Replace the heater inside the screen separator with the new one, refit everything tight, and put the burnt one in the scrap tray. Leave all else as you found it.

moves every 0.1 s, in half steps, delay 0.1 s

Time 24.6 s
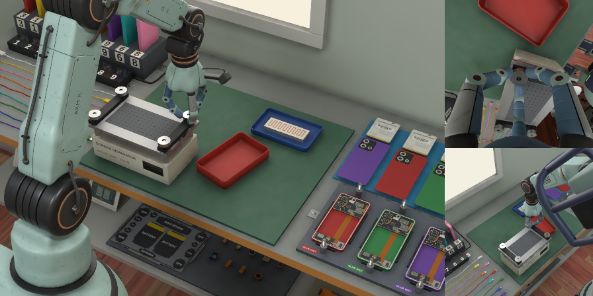C542 R475767584500600500428500430026t500480647i518511647m482511646e438655525

R500500500500582500500t500494500i504502500m495502500
R500500500500600500500
R500500500501606502500
R500500500501606502500m499500500
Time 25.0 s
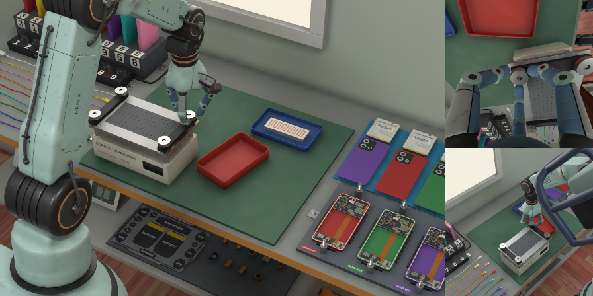C542 R475767584500600499401500489036t500474647i522513647m478513646e438655525

R500500500500606500500
R500500500500608500500
R500500500500608500500
R500500500500608500500
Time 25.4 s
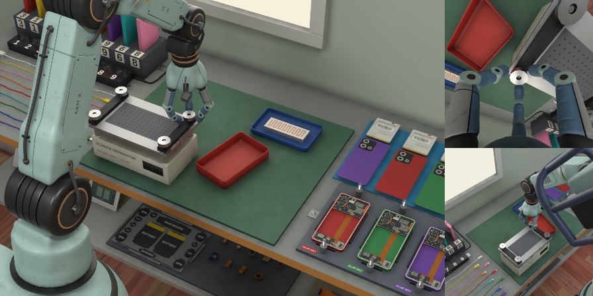C542 R475767584500600500424500565037t500473646i523513647m477513646e438655525

R500502500501608502500
R500502500501608502500
R500500500500608500500
R500498500500610500500
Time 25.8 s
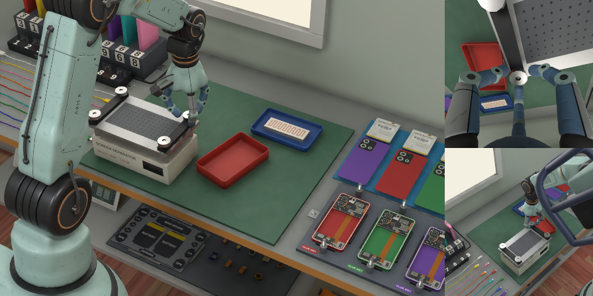C542 R475768584499600500496500600037t500473646i523513647m477513646e438655525

R500500500500606500500
R500500500500608500500
R500500500503608501500
R500500500503610501500
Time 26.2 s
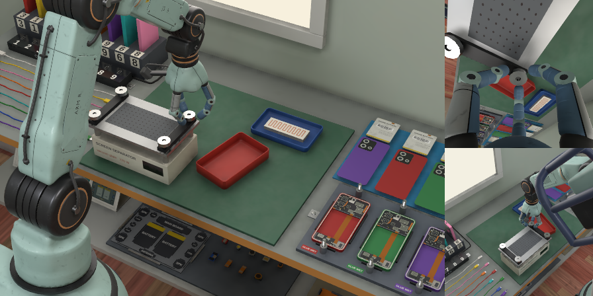C542 R475768584500600500570500571037t500473646i523513647m477513646e438654524

R499500498500608500500
R500500500500606500500
R500500500501608502500
R500500500501606502500
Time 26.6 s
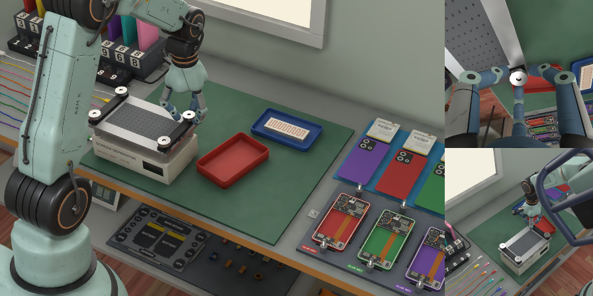C542 R475768584500600500600500497037t500473646i523513647m477513646e438654524

R500500500500608500500
R500500500500606500500
R500500500500590500500
R500500500500568500500
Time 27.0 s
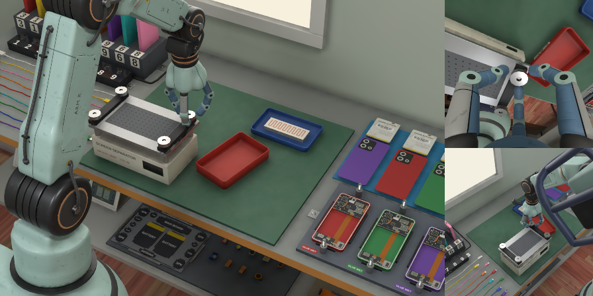C542 R475768584500600500568500426037t500473646i523513647m477513646e438654524

R500500500500538500500
hold
hold
Rt500505500i495497500m504498500
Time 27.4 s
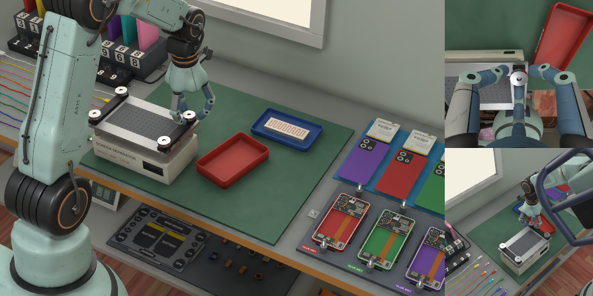C542 R475768584500600500548500412037t500473646i523513647m477513646e438654525

R500500500500498500500
R500500500500494500500t500505500m504498500
R500500500500488500500t500505500i495497500m504498500
R500500500500472500500t500505500i495497500m504498500
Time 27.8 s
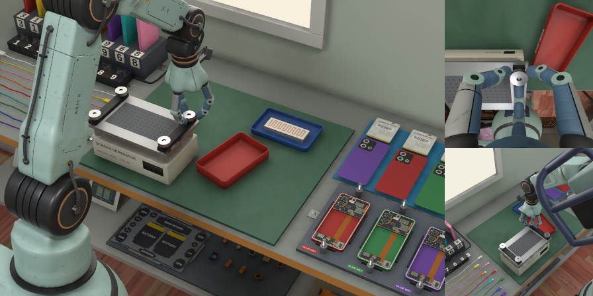C542 R475768584500600500551500414028t500478647i518511647m481511647e438654525

R500500500500452500500t500501500i498499500m501499500
R500500500500426500500t500505498i493495496m507496497
R500500500500404500500t500510495i487491492m514494493
R500500500500394500500t500513494i484489490m518492491
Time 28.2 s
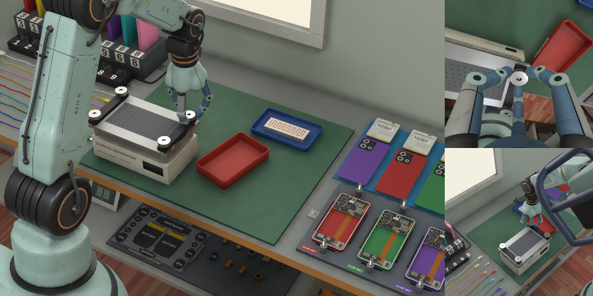C542 R475767584500600500584500445025t500480647i517511647m481509647e438654524

R500500500500392500500t500512494
R501498502500390500500m517494492
R501498502499392498500
R501498502499390498500i485489491
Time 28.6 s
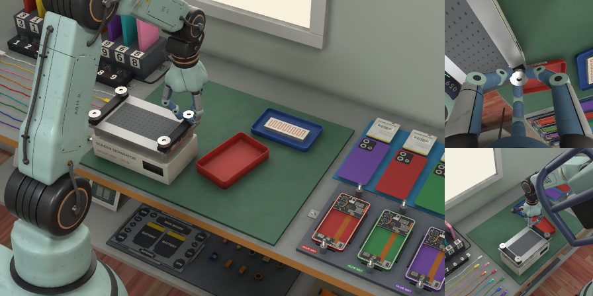C542 R475768584500600500597500524023t500481646i516510646m482509646e438654525

R501498502500392500500
R501498502500394500500
R501498502500392500500
R501498502500390500500
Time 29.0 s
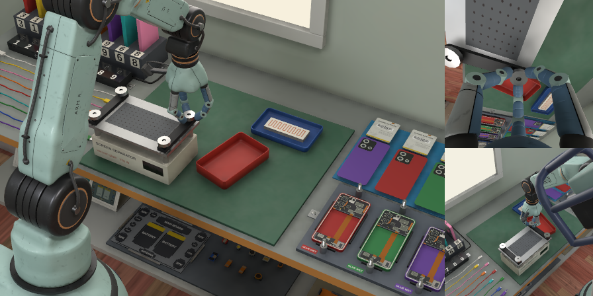C542 R475768584500600500548500587023t500480646i516509646m482509646e438655525

R501498502500394500500m517496492
R499498503499392498500
R499498503499392498500
R498498501500390500500
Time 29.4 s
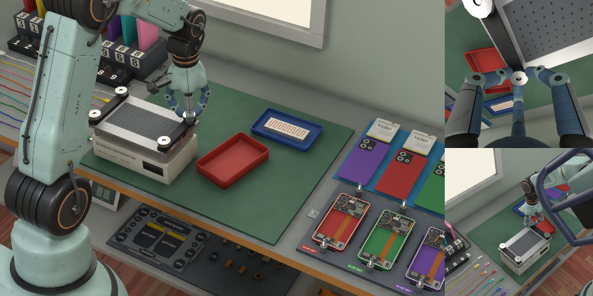C542 R475768584500600500470500595023t500480646i517509646m483509646e438655525

R500498500500390500500
R501498502500394500500
R498498501499390498500
R498498501499392498500
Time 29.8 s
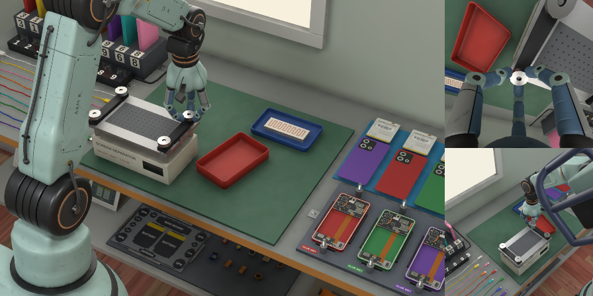C542 R475767584500600499409500542023t500481646i517509647m483510646e438655525

R498498501500394500500
R500498500500390500500
R500498500500394500500
R500498500500410500500
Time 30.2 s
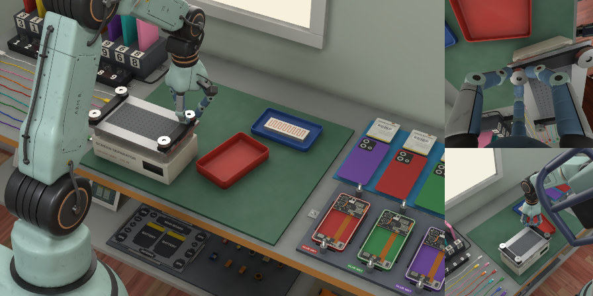C542 R475767584500600499408500462023t500481646i517509647m483510646e438655525

R500498500500430500500
R500498500502462499500
R500498500502488499500
R500498500500498500500
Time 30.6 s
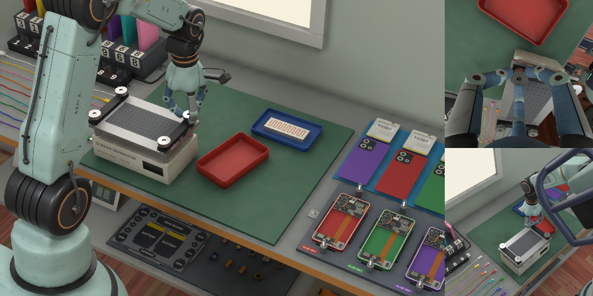C542 R475767584500600500432500427023t500481646i518509647m483510646e438654524

hold
Rt500509496i487493493m512496494
R500498500500502500500t500503499i495497498m504499498
R500498500500508500500t500499500i501500500m499501500
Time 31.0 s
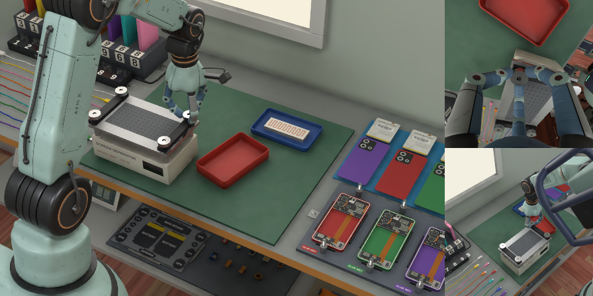C542 R475767584500600500432500427023t500481646i518509647m483510646e438654524

R500498500500530500500t500497500i503501500m497501500
R500500500500556500500t500495500i504502500m496502500
R500500500500580500500
R500500500500598500500i503502500
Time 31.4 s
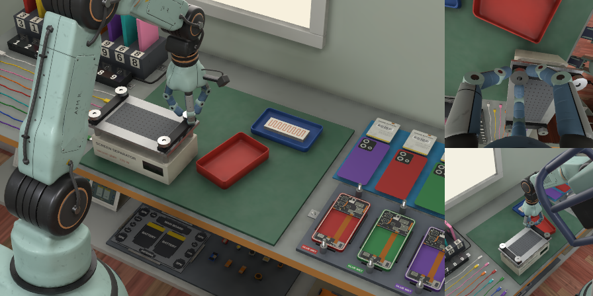C542 R475767584500600500413500451031t500477646i521511647m480512646e438654525

R500500500501608502500i502502500m498501500
R500500500501610502500t500499500i501502500
R500500500500608500500t500499500
R500500500500606500500
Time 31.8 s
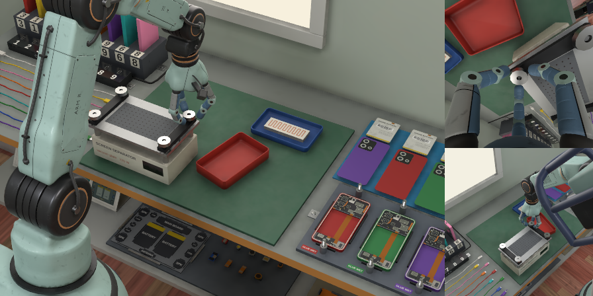C542 R475767584500600500404500529036t500475646i523513647m478513646e438654525

R500500500500610500500t500499500
R500500500500608500500
R500500500501608502500
R500500500501608502500
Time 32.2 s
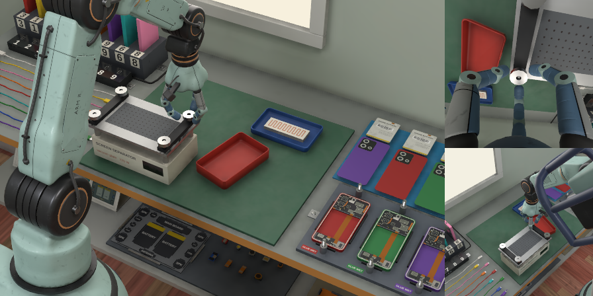C542 R475767584500600500456500590037t500474646i523513647m478513646e438654524

R500500500500606500500
R500500500500606500500
R500500500500606500500
R500500500500606500500
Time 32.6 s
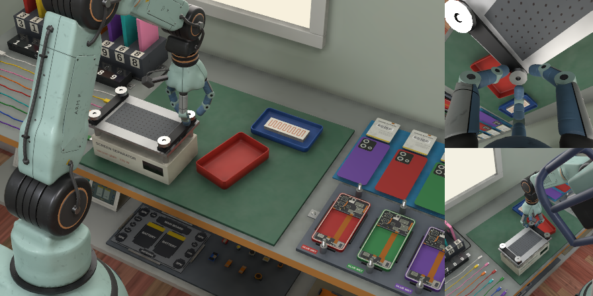C542 R475767584500600500535500594037t500474646i523513647m478513646e438654525

R500500500503610501500
R500500500503608501500
R500500500500608500500
R500500500500608500500
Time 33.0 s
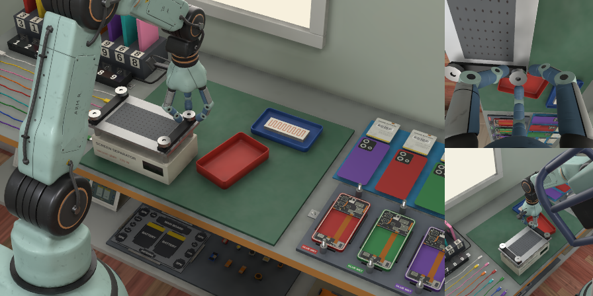C542 R475767584500600500593500537037t500474646i523513647m478513646e438654524

R500500500501608502500
R500500500501608502500
R500500500500608500500
R500500500500606500500
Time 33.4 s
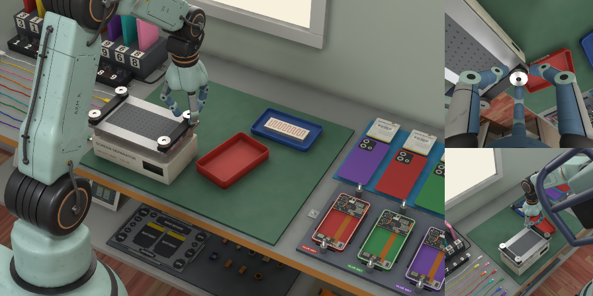C542 R475767584500600500590500457037t500474646i523513647m478513646e438654524

R500500500500588500500
R500500500500568500500
R500500500500540500500
R500500500502514499500
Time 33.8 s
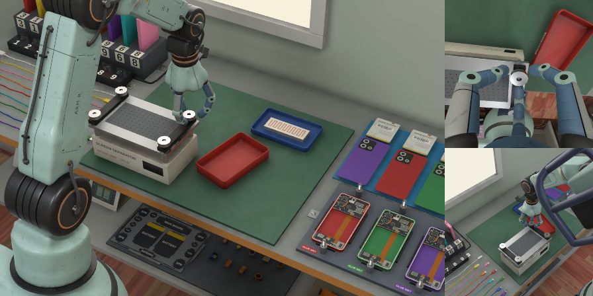C542 R475767584500600500550500413037t500474646i523513647m478513646e438654524

hold
R500500500500500500500
hold
Rt500504500i495497499m503498500
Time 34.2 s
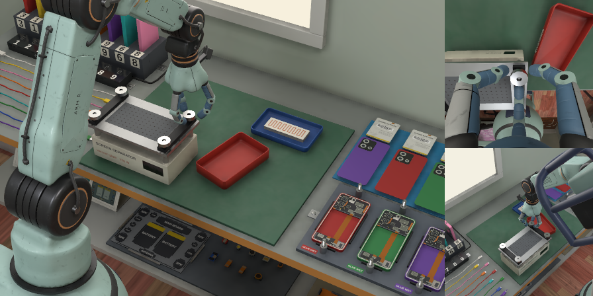C542 R475767584500600500547500412037t500474646i523513647m478513646e438654524

R500500500500498500500
R499500498500496500500t500504500
R499500498500494500500t500504500i496498500m503498500
R500500500500488500500t500504500i496498500m503498500
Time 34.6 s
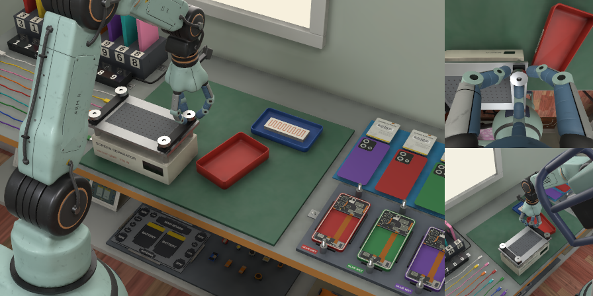C542 R475767584500600500549500413029t500478646i519511646m480511646e438654524

R500500500500472500500t500504500i501501500m503498500
R500500500500452500500t500501500i499499500m501500500
R500500500500426500500t500505498i493495497m507497497
R500500500499404498500t500509496i487492494m512494494
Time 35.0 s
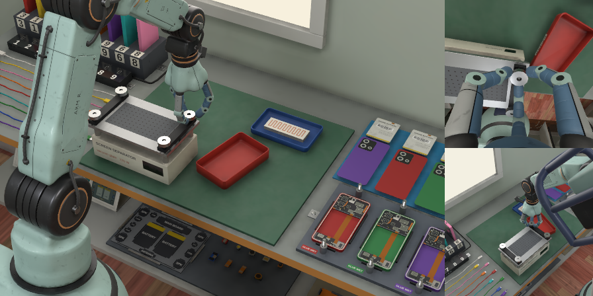C542 R475767584500600500572500431026t500479647i519511647m481510647e438654524

R500500500499394498500t500508496i490494495m511496495
R500500500500390500500t500508496i490494495m512496495
R500500500500390500500t500509496i488493494m514495494
R501498502499392498500t500510495i487491493m515495493
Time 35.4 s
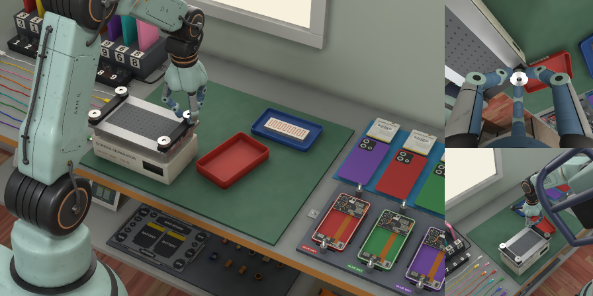C542 R475767584500600501600500503024t500481646i517510646m481509646e438654524

R501498502499392498500t500512495i485490492m517494492
R501500502498392501500
R501498502498392501500i486491492
R501498502500392500500
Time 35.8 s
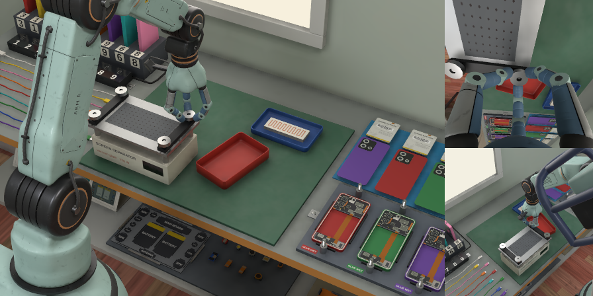C542 R475767584499600500566500575023t500481646i516510646m482509646e438654524

R501498502500390500500
R501498502499390498500
R499500503499394498500
R499498503500392500500
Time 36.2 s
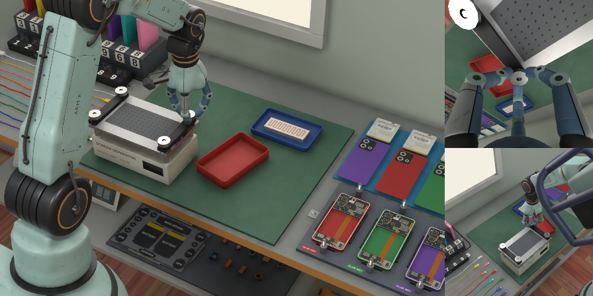C542 R475767584500600500490500599023t500481646i517509646m482508646e438654524

R499498503500390500500m517496492
R499500503500392500500
R499498503500390500500
R498498501500394500500
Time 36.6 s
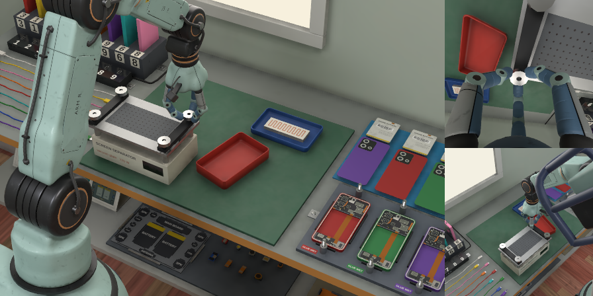C542 R475767584500600500419500559023t500481646i517509646m483509646e438655525

R498498501501392497500
R498498501499392498500
R498498501500390500500
R498500501500396500500
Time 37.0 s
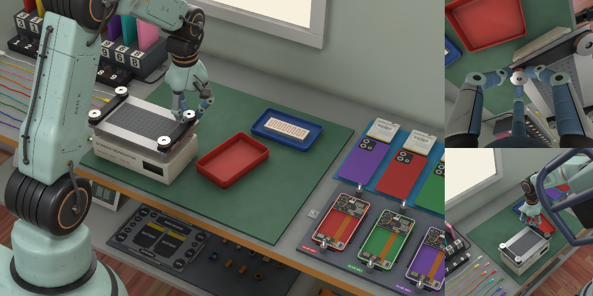C542 R475767584500600499402500482023t500481646i517509646m483509646e438654524

R498498501500410500500
R498498501500428500500
R500500500500460500500
Rt500509496i486493493m513496494
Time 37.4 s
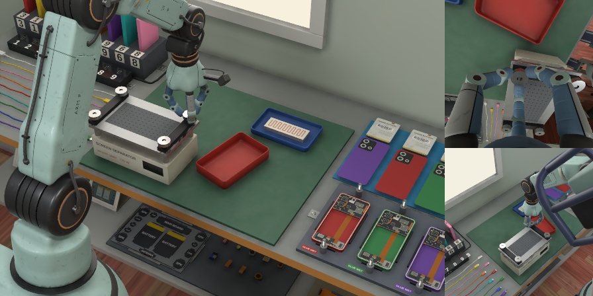C542 R475767584500600500430500428023t500481646i518510646m483510646e438654524

Rt500507497i489494495m511497496
hold
Rt500506497i491495496m508498496
Rt500502499i497498499m503499499
R499500498500506500500t500499500i501500500m499500500
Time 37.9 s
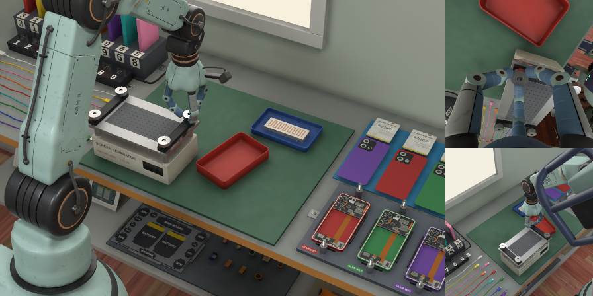C542 R475767584500600500432500427024t500481646i518510646m483510646e438654524

R499500498500530500500t500497500i503502500m498501500
R500500500500556500500t500496500i504503500m496503500
R500500500500580500500
R500500500500600500500t500497500m498501500
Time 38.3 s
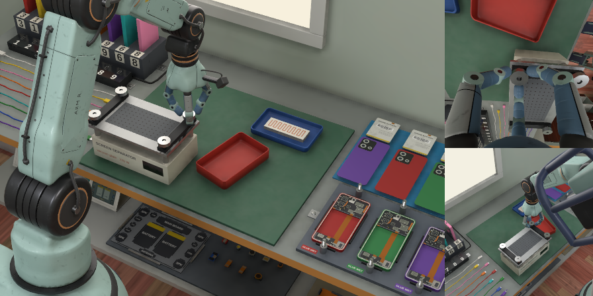C542 R475767584500600500409500459032t500477646i522512646m479512646e438654524

R500500500501608502500m499501500
R500500500501608502500t500498500m499500500
R500500500500608500500
R500500500500606500500
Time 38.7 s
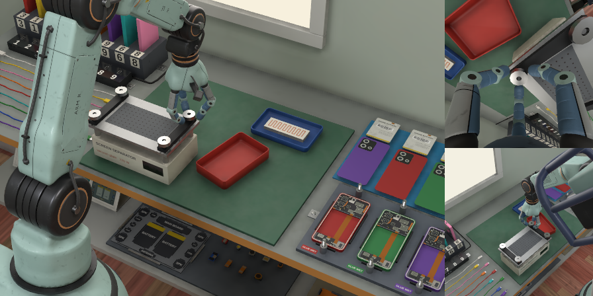C542 R475767584500600500408500538035t500474646i523513647m478513646e438654524

R498500501500608500500
R500500500500610500500m499501500
R500500500500610500500
R500500500501610502500
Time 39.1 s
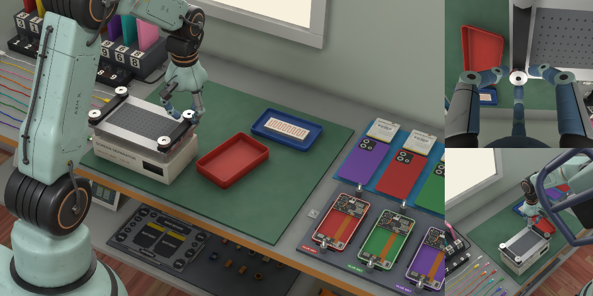C542 R475767584500600499466501594036t500474646i523513647m477513646e438654524

R500500500501606502500
R500500500500606500500
R500500500500608500500
R500500500502608499500
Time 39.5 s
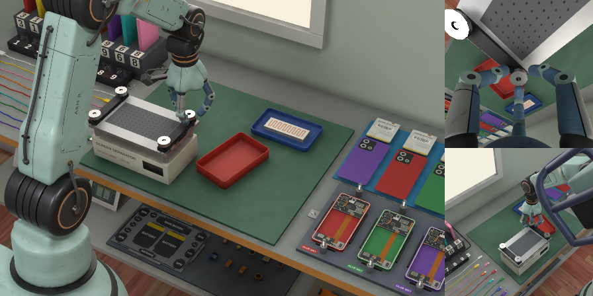C542 R475767584500600500545500589036t500474646i523513647m477513646e438654524

R500500500502608499500
R500500500501606502500
R500500500501608502500
R500500500500608500500
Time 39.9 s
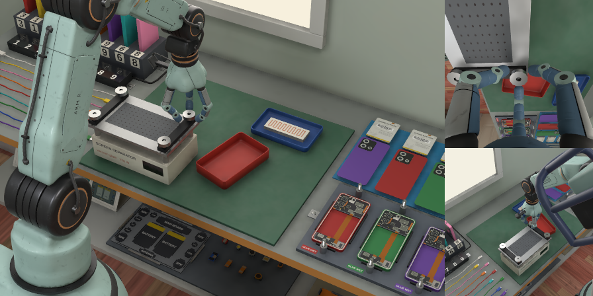C542 R475767584500600500596500527036t500474646i523513647m477514646e438654524

R500500500500606500500
R500500500501608502500
R500500500503608501500
R500500500500604500500
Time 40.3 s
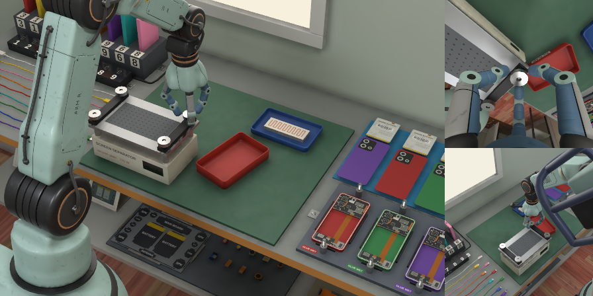C542 R475767584500600500586500448036t500474646i523513647m477514646e438654524

R500500500500590500500
R500500500500568500500
R500500500500538500500
R500500500500512500500
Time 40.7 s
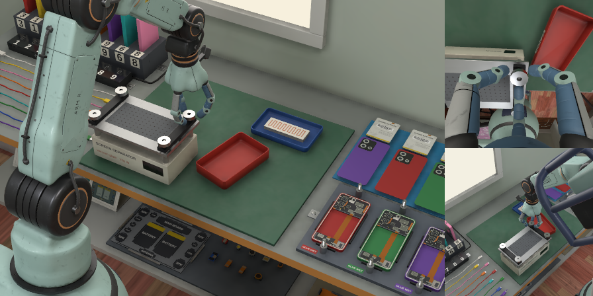C542 R475767584500600500549500413036t500474646i523513647m477514646e438654524

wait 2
Rt500504500i496498500m504498500
R500500500500498500500
R500500500500494500500t500504500i496498500
R500500500500488500500t500504500i496498500m504498500
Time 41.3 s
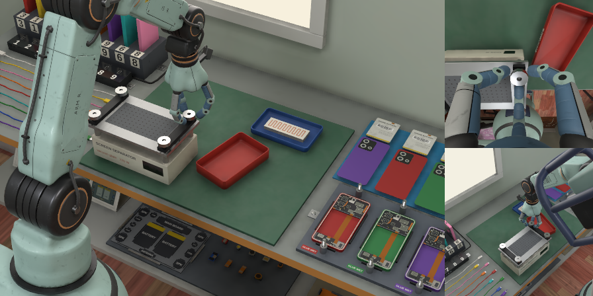C542 R475767584500600500549500413030t500477646i520511647m480512646e438654524

R500500500500472500500t500504500i495497500m504498500
R500500500500452500500t500504500i500500499m504498500
R500500500500426500500t500502499i497498498m502499499
R500500500500404500500t500506497i491495496m508495496
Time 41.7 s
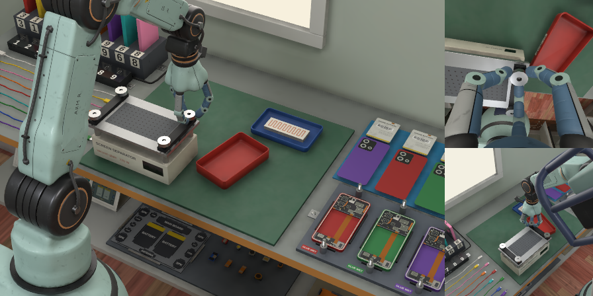C542 R475767584500600500572500430026t500480647i518511647m482511647e438654524

R500500500499394498500t500510495i487492493m513493493
R500500500499390498500t500511495i486492493m515493492
R500500500500390500500t500512495i486491493m516493492
R502500499500394500500t500512494i485491492m517492491
